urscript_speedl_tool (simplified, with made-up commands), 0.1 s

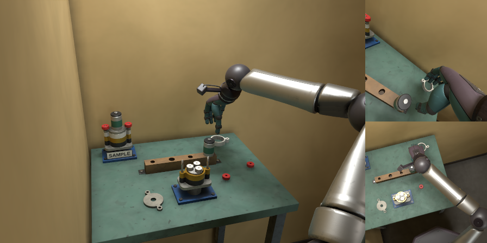R 118 457 930, 0 100 -1, -31 1 95, 64, tips 15 8 125, 21 87 126, 4 86 125, -12 86 122, -27 89 109. Base. Camera 585, 1 43 90, 100 -2 0

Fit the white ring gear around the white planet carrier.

speedl(in_tool([-0.147, 0.194, 0.198, 0.00, 0.00, 0.00]), a=5)
rq_move(86)
set_thumb([0.000, 0.000, 0.000])
set_index([0.000, 0.000, 0.000])
set_middle([0.000, 0.000, 0.000])
set_ring([0.000, 0.000, 0.000])
set_little([0.000, 0.000, 0.000])
set_base([0.000, 0.000, 0.00])
